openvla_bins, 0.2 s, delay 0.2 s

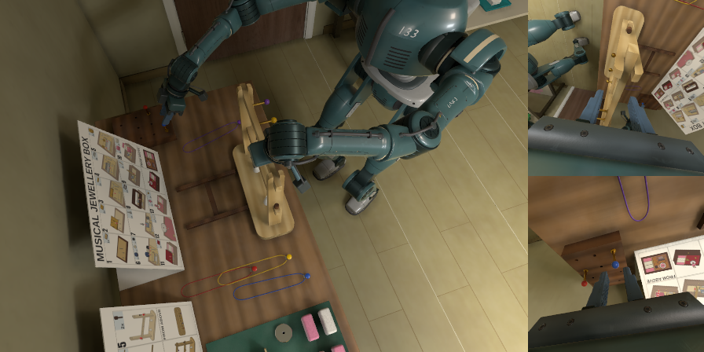R -322 -192 1195, -46 52 72, 30 85 -42, 26. L 16 -50 838, -12 5 99, -95 28 -12, 44. Base. Camera 1097, -2 -44 -90

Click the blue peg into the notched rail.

123 133 136 128 128 128 61 127 129 140 128 128 129 103 128 128 128
